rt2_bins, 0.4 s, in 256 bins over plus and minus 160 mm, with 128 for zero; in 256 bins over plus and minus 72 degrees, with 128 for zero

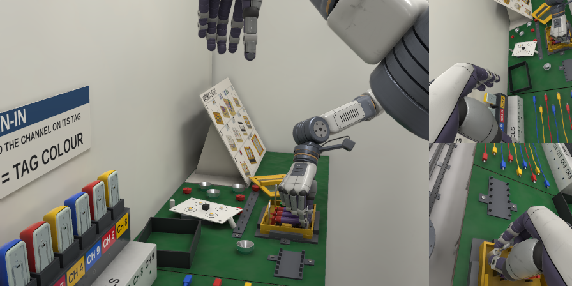R 339 -160 45, -13 5 -99, 34 94 0, 2, tips 15 34 125, 16 59 126, 7 44 65, -10 42 57, -22 41 52. L 440 270 479, 0 0 -100, -42 91 0, 96, tips 15 12 123, 21 -106 124, 4 -106 125, -13 -107 122, -28 -104 102. Base. Camera 307 1038 538, 20 -95 -25, -98 -22 2

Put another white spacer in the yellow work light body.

0 128 128 128 128 128 128 225 128 122 128 127 134 128 128 129 131 128 129 129 128 127 131 128 128 128 128 128 128 0 128 128 128 128 128 128 128 128 128 128 128 128 128 128 128 128 128 128
